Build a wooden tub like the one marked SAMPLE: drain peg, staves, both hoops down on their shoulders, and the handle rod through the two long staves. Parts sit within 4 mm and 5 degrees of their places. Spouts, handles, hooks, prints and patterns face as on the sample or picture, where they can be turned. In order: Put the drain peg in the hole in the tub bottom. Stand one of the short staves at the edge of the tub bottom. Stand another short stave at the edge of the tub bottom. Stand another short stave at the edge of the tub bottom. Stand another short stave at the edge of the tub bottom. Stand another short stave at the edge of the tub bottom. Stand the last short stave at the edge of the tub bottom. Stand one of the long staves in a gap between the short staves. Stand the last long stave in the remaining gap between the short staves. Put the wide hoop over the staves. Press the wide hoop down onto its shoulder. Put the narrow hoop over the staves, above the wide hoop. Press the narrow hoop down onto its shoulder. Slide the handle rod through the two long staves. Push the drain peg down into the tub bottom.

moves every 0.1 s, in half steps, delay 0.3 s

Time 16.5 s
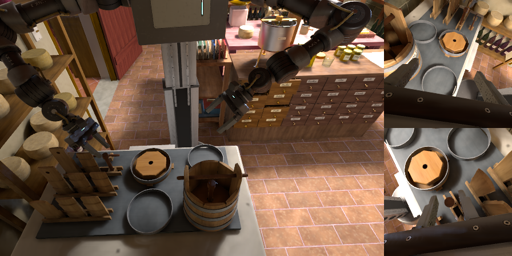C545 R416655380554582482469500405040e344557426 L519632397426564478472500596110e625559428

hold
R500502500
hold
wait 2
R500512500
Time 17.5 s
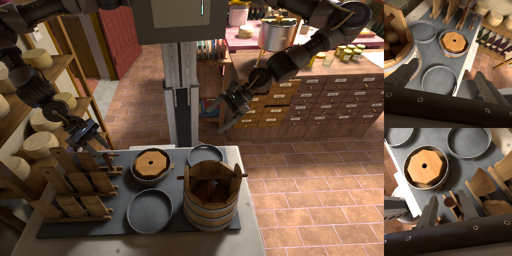C545 R416656380554582482468500405040e344557426 L519632397426564478472500596110e625559428

R500528500
R499516501
hold
hold
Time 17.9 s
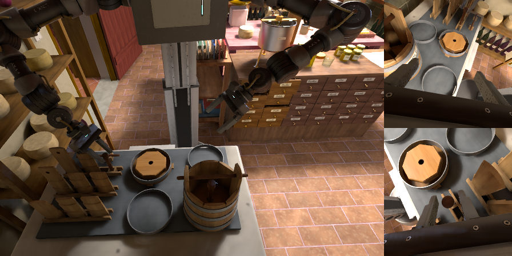C545 R416664381554582482469500405040e347561424 L519632397426564478472500596110e625559428

R501500501501500499460
hold
R500500500
hold
hold
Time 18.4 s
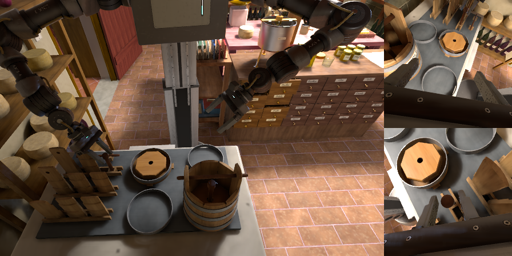C545 R416665381554582482468500405032e347562423 L519632397426564478472500596110e625559428

hold
R500478500
R503454500497500500500
R517430503497504500500
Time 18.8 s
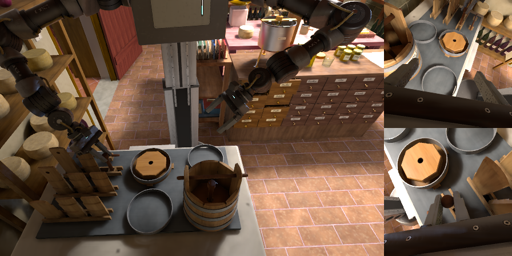C545 R416665381554582482468501405021e347562423 L519632397426564478472500596110e625559428

R537424505500510500500
R568442508500520500500e504486487
R592472511500528500500
R608496513501530499500 L501500499
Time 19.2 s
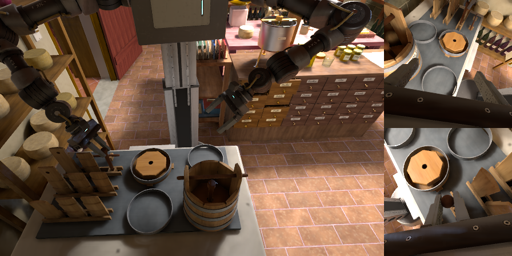C545 R418655381554582480467499406021e345558426 L519632397426564478472500596110e625559428

R609506511501528499500
R606512514500524500500
R598514514500520500500
R578512512500514500500e561540448
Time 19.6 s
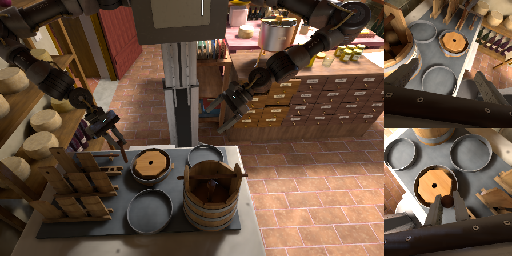C545 R437650383550582471450500413021e348559420 L519632397426564478472500596110e625559428

R554508508500510500500e548526463
R528504502e527514481
R509502503500502500500e507506496
hold
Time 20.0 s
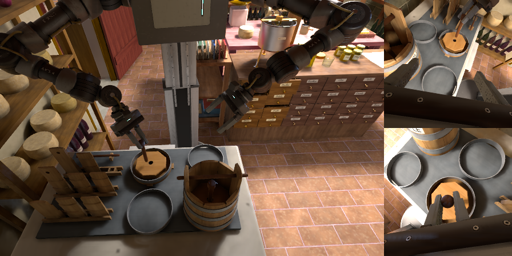C545 R455652385546582465439500420021e361570409 L519632397426564478472500596110e625559428

R499500501
hold
R501504499
R501512499501500499500
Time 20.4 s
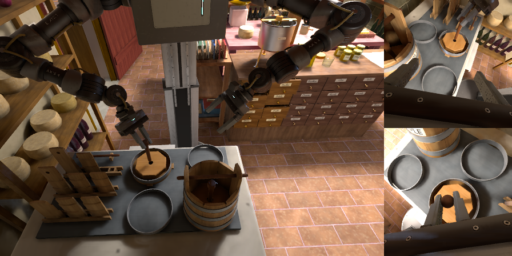C545 R457653386545582464438500422021e364571406 L519632397426564478472500596110e625559428

R500518500
R500522500
R500522500
R500520500
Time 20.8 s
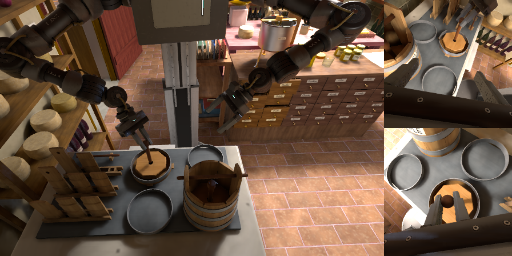C545 R457654385545582465438501422021e364572406 L520632397426564478472500596110e625559428

R499526501500500500500
R499532501
R496538501
R493544502
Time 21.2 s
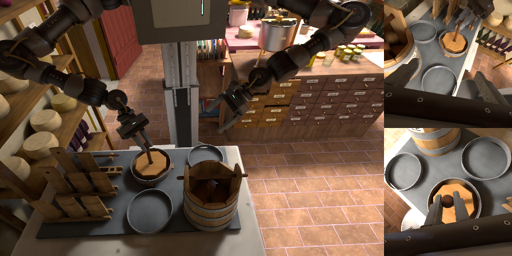C545 R457657385546581464438500422021e365575408 L520632397426564478472500596110e625559428

R496546501
R496544501
R494538503
R493536504
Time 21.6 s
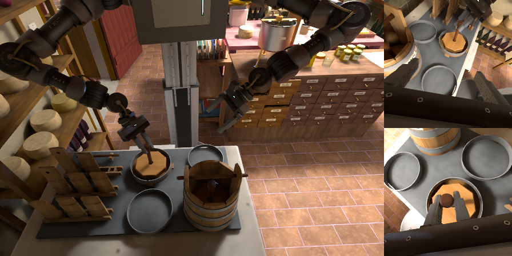C545 R457660385547581463438500422022e365577409 L520632397426564478472500596110e625559428

hold
hold
hold
R494510500503500503516
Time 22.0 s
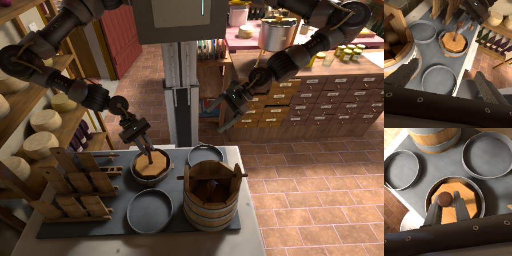C545 R458663385547581464438501422022e365579409 L520632397426564478472500596110e625559428

R500496500
R500494500
R500494500
hold
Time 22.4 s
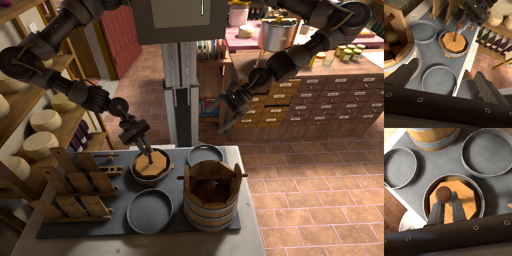C545 R457665385546582465438501422029e366579409 L519632396426564478472500596110e625559428

hold
hold
hold
hold
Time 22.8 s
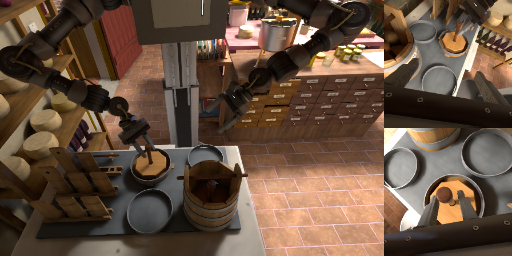C545 R457664385546582465438501422038e366579409 L519632397426564478472500596110e625559428

hold
R500476500e497482492
R497448500500498500500e490462487
R486422492499492501500e479436488
R473414482500484503500e469422495
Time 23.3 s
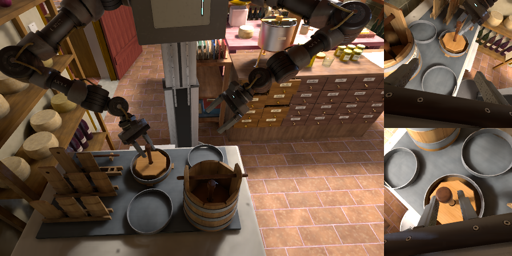C545 R457664385546582465438501422038e366579409 L519632397426564478472500596110e625559428

R451436467501474504500
R433470454503466506494
R421500449504460507500
R419514446503458506500
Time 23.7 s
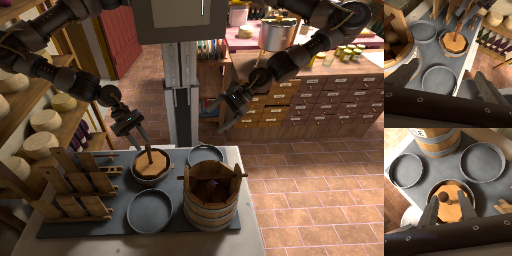C545 R453648383548582468444500417038e362568407 L520632397426564478472500596110e625558428

R421520446503458506500
R420522445502460507500
R417520445500460506500
R416522446500462506500
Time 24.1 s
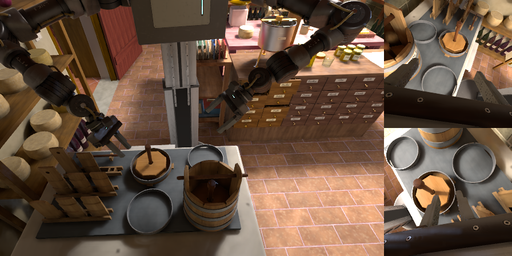C545 R436649371551585485472500404032e356557410 L519632397426564478472500596110e625559428

R430516454500470506500
R450512468500478506500
R474506483500488503500
hold
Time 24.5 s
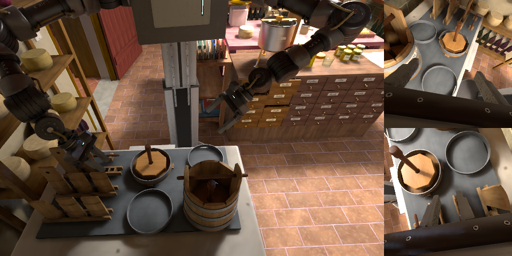C545 R420653361550587499497500400032e359555406 L519632397426564478471500596110e625559428

hold
hold
hold
R500518500
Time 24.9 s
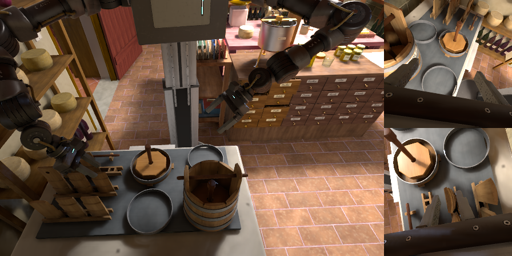C545 R416654358549587502503500400032e361555404 L519632396426564478472500596110e625559428

R500534500
R499542501e514518491
R500536500
R500522500
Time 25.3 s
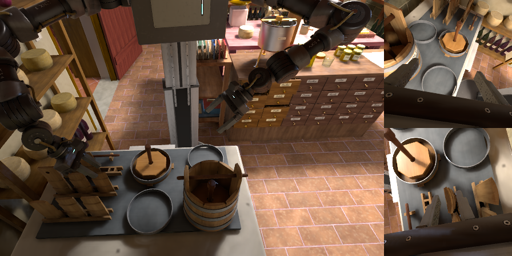C545 R416656359549587501503500400032e361556404 L519632397426564478472500596110e625559428

hold
hold
R500500500499500501468
R500500500
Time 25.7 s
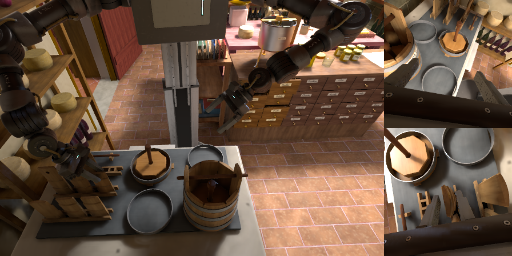C545 R416662359549587501503500400032e364559402 L519632397426564478472500596110e625559428

hold
hold
hold
hold
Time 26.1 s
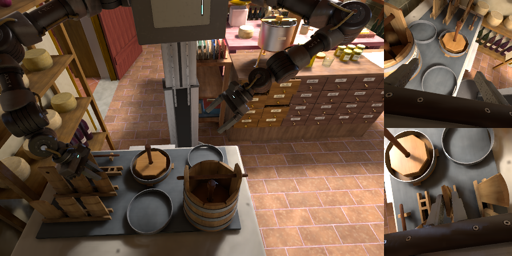C545 R416662359548588501503500400012e363559402 L519632397426564478472500596110e625559428

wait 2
R500476500
R500452500501502499500
R501440501501510499500
R503446503500522500500
R503460503500532500500
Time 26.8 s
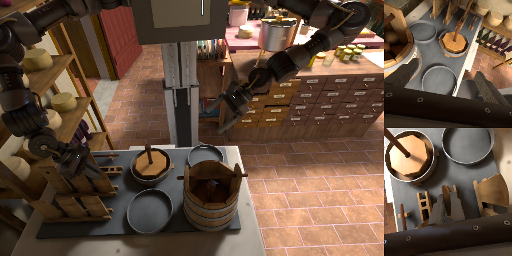C545 R416661359548588501503500400011e363558403 L519632396426564478472500596110e625559428

R504476501499536499500
R504488501499540499500
R504490501500540500500
R504492501501540499500
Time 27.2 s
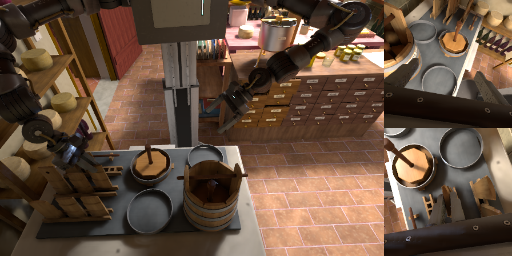C545 R417650359548588495489500401011e357553407 L519632397426564478472500596110e625559428

R504492501501540499500
R504494501500540500500
R503494503500540500500
R503494503500540500500
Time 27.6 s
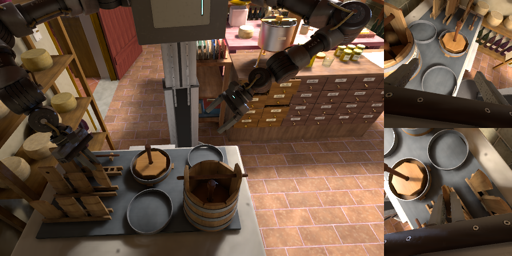C545 R418648359545587482462500407011e353554412 L519632397426564478472500596110e625559428

R503494503500542500500
R503494503500540500500e500500500
R503496506500540500500
R503494506500540500500
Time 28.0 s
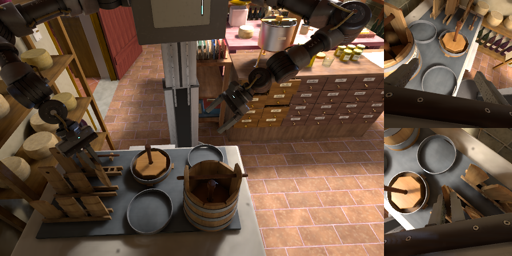C545 R418647359538587470438500422011e351555415 L519632397426564478472500596110e625559428

R504496507500540500500
R504496507500540500500
R504496507500540500500
R504496507500540500500
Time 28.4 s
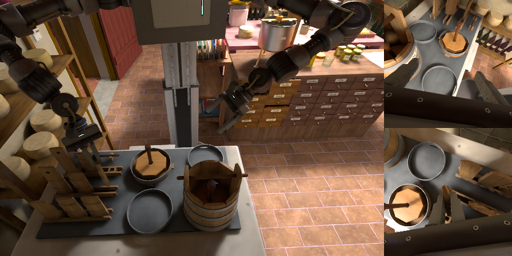C545 R419646360528587460418500443011e351555415 L519632397426564478472500596110e625559428

R507496510500540500500
R507496513500540500500e533500463
R507496513500540500500
R507498513501542501500
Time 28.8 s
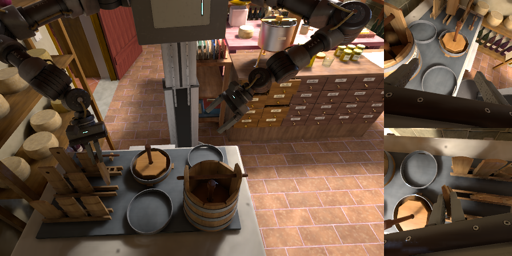C545 R419645361516587454405500468011e354557412 L519632397426564478472500596110e625559428

R509498514501542501500
R510498515501542501500
R510500518500540500500e578490437
R512500520500542500500e595474428
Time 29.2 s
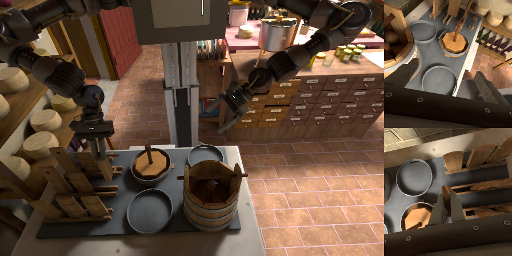C545 R421645364503587451400500495011e361557404 L519632397426564478472500596110e625559428

R512498522501542501500e608462426
R512498522501542501500e616460435
R514498522501542501500e618460445
R515500525501542501500e618458453
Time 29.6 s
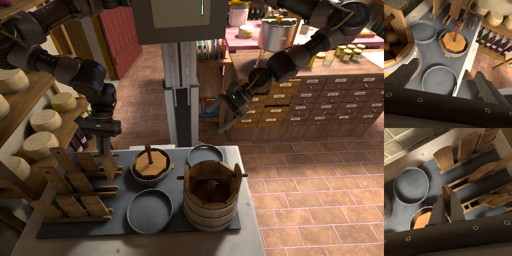C545 R423644367490587452403501523011e376555392 L519632396426564478472500596110e625559428

R515500528501542501500e620458463
R516500529501542501500e611462472
R519500529501542501500e606468483
R522500532501542501500e597474489
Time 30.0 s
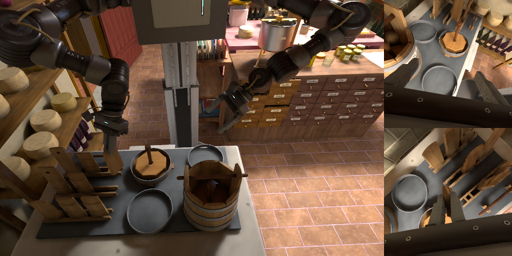C545 R426644372477587457413501550011e399547380 L519632396426564478472500596110e625559428

R522502535500542500500e579486493
R526502539500542500500e574488499 Le500500500
R527502541500540500500e571492502
R532504545500540500500e559502502
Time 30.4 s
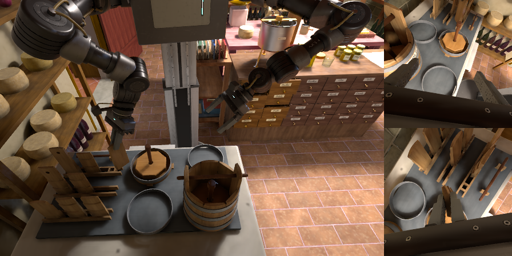C545 R430644378465587466431500572011e421541376 L519632397426564478472500596110e625559428

R536506549501540499500e548512505
R545510557501542499500e557516508
R552510564500540500500e575504512
R559512574500540500500e579512516
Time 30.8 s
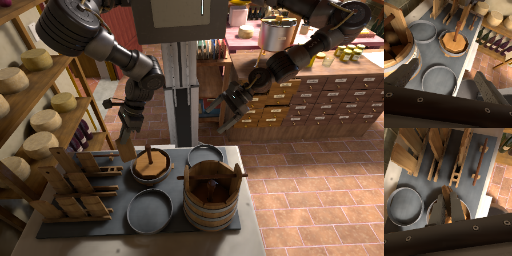C545 R436645387456587479457501590011e437541376 L519632397426564478472500596110e625559428

R562512577501538501500
R552510564503530500500
R536508546501520499500
R517506522
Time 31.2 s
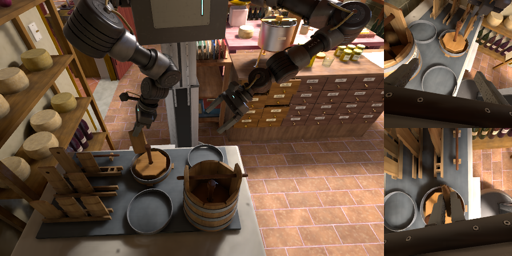C545 R447647400452587492484501599011e451544379 L519632397426564478472500596110e625559428

R504502507500504500500
hold
hold
hold
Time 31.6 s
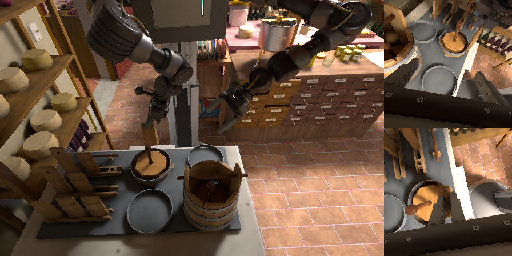C545 R454649408452588498497500600011e455546381 L520632397426564478472500596110e625559428

R501502487
R500506475
R498512476
R498518484
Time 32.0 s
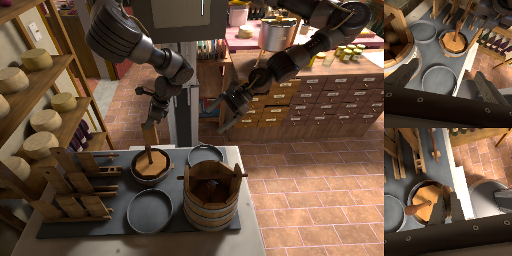C545 R454649408451587499497500600011e455546381 L520632397426564478472500596110e625559428

R500522494
R501524499499500499500
R501524501
R500524500
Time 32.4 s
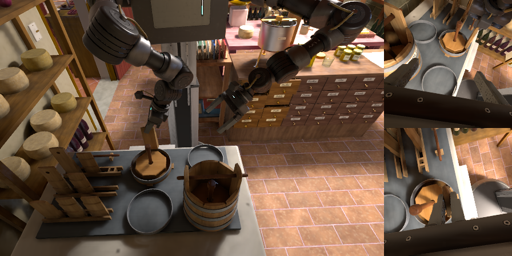C545 R453652404451587499497500600011e454548380 L519632396426564478472500596110e625559428

R500526500
R500524500
R500514500
hold
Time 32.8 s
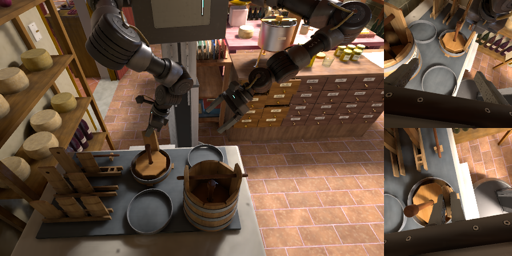C545 R454656404452588499497500600011e454552381 L520632397426564478472500596110e625559428

hold
R500500500501500499520
hold
hold
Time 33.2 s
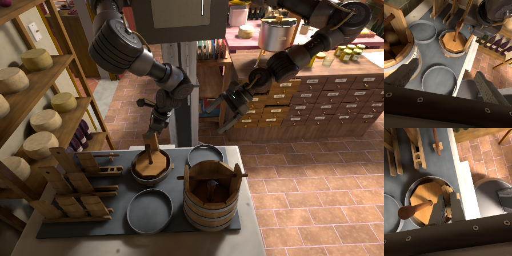C545 R454659404452588499497500600011e454554381 L520632397426564478472500596110e625559428

hold
hold
hold
hold
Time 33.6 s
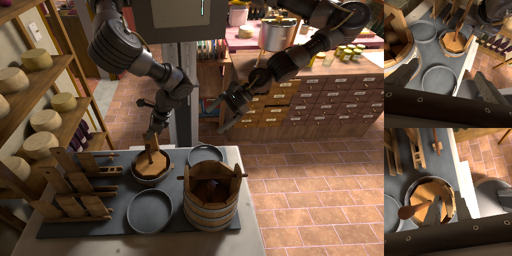C545 R454659404452588499497500600032e454554381 L519632396426564478472500596110e625559428

R499476499
R493452496e496454493
R467442476499500501500
R439448454499500504500
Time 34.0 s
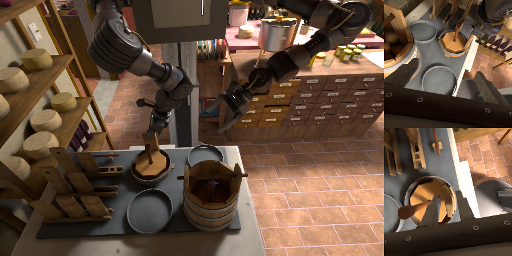C545 R454659404452588499497500600031e454554381 L519632397426564478472500596110e625559428

R416466438499500507500
R406484428502500507500
R404500426502500507500
R403506425500500506500e425486491
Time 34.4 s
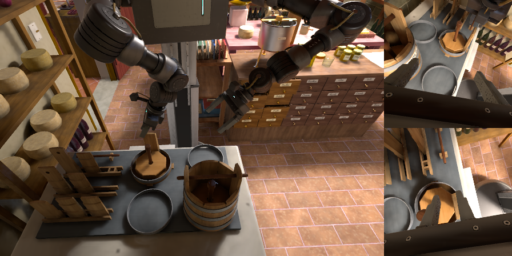C545 R448649400451587498497500600031e448544378 L520632397426564478472500596110e625559428

R404510426497500506500e422502497
R406512428497500506500e415512501 Le500500500
R404516429e419520503
R404516426499500504500e419522508
